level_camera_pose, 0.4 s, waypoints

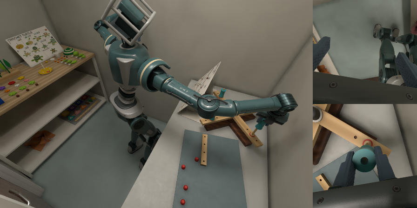R 551 634 492, 17 95 27, 83 1 -55, 31. L -177 514 1283, 0 100 1, 60 0 -80, 110. Base. Camera 865, 0 71 70, 100 0 0
R638659373517595527583501445031 L456629571500600501560500420110 B500500500

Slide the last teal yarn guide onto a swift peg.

R639661375517595527583501445025
